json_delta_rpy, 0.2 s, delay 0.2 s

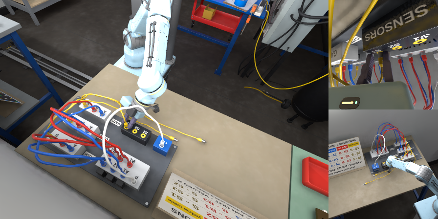R 577 287 73, 55 -20 -81, 35 94 0, 22. Camera 833 500 665, -54 -17 -82, -43 90 9

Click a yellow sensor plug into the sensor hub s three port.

{"arm": {"position": {"x": -3.5, "y": 2.0, "z": 2.3}, "grip": 0.29}}
